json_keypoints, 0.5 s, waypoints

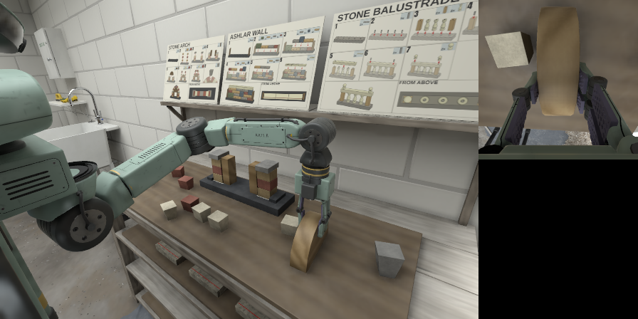R 640 -353 97, 0 0 -100, 6 -100 0, 44. Base. Camera 136 -551 498, 70 61 -37, 63 -77 -7
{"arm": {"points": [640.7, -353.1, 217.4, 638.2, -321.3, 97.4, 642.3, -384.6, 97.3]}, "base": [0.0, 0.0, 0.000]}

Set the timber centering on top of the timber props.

{"arm": {"points": [634.2, -341.2, 302.0, 626.7, -312.9, 182.1, 641.6, -368.6, 181.9]}, "base": [-0.2, 0.1, 0.000]}
